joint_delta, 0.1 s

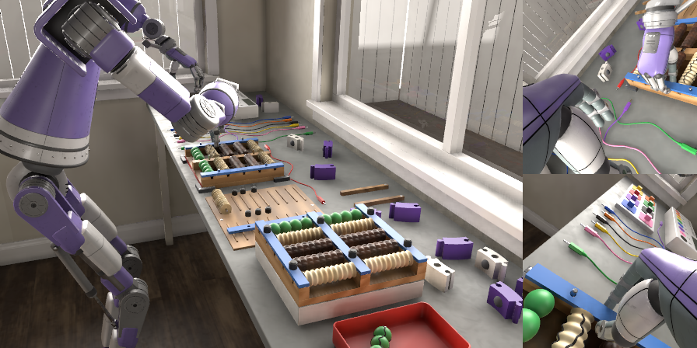R joints 64 2 -67 78 56 -61 -30, 403 178 46, 1 0 -100, 1 100 0, 6, tips 15 31 124, 16 61 125, 7 44 72, -10 40 64. L joints 58 107 -63 126 96 -25 -14, 350 358 196, 0 0 -100, -86 51 0, 61, tips 15 -9 124, 21 -85 125, 4 -85 125, -12 -85 122. Torso joints 467. Base. Camera 31 -1388 611, 30 87 -39, 95 -33 -1

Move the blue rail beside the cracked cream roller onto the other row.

R502501501506500495505494t501516494i503482493m500500497r500500497 L500500500500500500500501t500501500i500500500m500499499r500501501
